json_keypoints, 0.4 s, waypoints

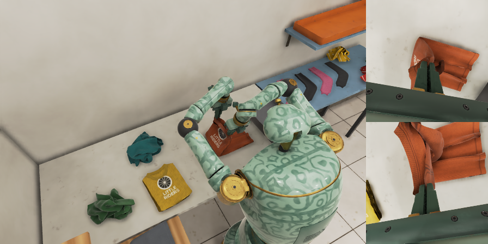R 421 58 963, 26 15 -95, 0 -99 -16, 2. L 552 57 964, 1 15 -99, 0 -99 -15, 3. Base. Camera -183 531 1914, 62 -23 -75, -41 -91 -6
{"right": {"points": [390.6, 39.8, 1077.3, 421.3, 69.1, 964.5, 421.3, 46.9, 961.0]}, "left": {"points": [551.3, 39.3, 1082.5, 552.0, 46.1, 962.1, 552.0, 68.8, 965.6]}, "base": [0.0, 0.0, 0.000]}

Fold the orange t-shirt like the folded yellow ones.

{"right": {"points": [390.5, 31.7, 1073.5, 421.2, 59.6, 960.4, 421.1, 39.8, 957.3]}, "left": {"points": [551.0, 31.4, 1078.5, 551.9, 39.2, 958.3, 551.8, 59.2, 961.3]}}
